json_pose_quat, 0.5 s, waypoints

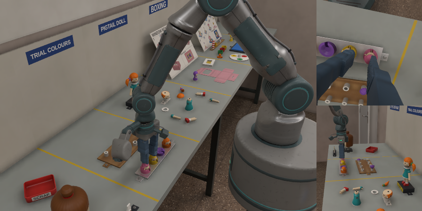R 440 240 61, 0 1 -100, 17 98 1, 32. Base. Camera 51 932 760, 37 -77 -51, -90 -43 -1
{"arm": {"position": [0.440, 0.240, 0.061], "rotation": [0.001, 0.087, 0.996, 0.004], "gripper": 0.032}, "base": [0.000, 0.000, 0.000]}

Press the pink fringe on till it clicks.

{"arm": {"position": [0.439, 0.237, 0.049], "rotation": [0.001, 0.087, 0.996, -0.001]}}
